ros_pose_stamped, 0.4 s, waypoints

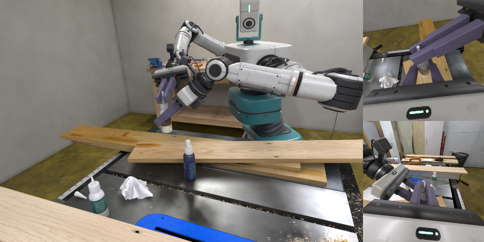R 480 327 218, 31 90 -31, 91 -37 -16, 14. L 489 315 143, 66 -38 -64, -50 -87 0, 35. Camera 491 1056 424, -8 -93 -37, -99 12 -8
right_pose: {position: {x: 0.4800, y: 0.3265, z: 0.2182}, orientation: {x: -0.697, y: -0.410, z: -0.449, w: 0.380}}
right_gripper: {position: 0.0135}
left_pose: {position: {x: 0.4892, y: 0.3149, z: 0.1425}, orientation: {x: 0.876, y: -0.234, z: 0.408, w: 0.109}}
left_gripper: {position: 0.0345}

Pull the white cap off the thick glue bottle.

right_pose: {position: {x: 0.4793, y: 0.3264, z: 0.2346}, orientation: {x: -0.696, y: -0.408, z: -0.449, w: 0.383}}
right_gripper: {position: 0.0003}
left_pose: {position: {x: 0.4890, y: 0.3150, z: 0.1415}, orientation: {x: 0.875, y: -0.234, z: 0.409, w: 0.110}}
left_gripper: {position: 0.0000}
